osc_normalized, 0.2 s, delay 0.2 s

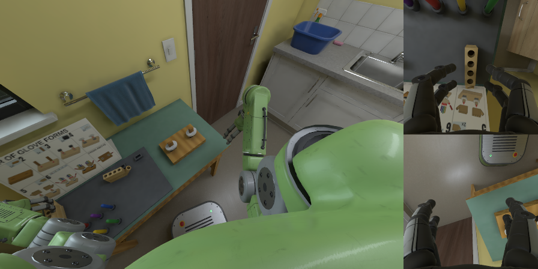R 381 -341 219, 0 0 -100, 0 100 0, 126, tips 18 -74 147, 18 74 147, -18 74 147, -18 -74 147. L 380 625 113, 0 0 -100, -38 93 0, 55, tips 19 36 146, 18 -35 146, -18 -36 146, -18 35 146. Base. Camera 98 -24 803, 51 -20 -84, -36 -93 0

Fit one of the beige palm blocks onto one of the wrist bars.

[0.000, 0.000, 0.000, 0.000, 0.000, 0.000, -1.00, 0.000, 0.000, 0.000, 0.000, 0.000, 0.000, 0.000, 0.000, 0.000, 0.000, 0.000, 0.000, -0.002, 0.001, -0.074, -0.001, 0.001, -0.014, 0.27, 0.000, -0.026, 0.000, 0.000, 0.022, -0.001, 0.000, 0.023, 0.000, 0.000, -0.026, 0.000, 0.000, 0.000, 0.000]
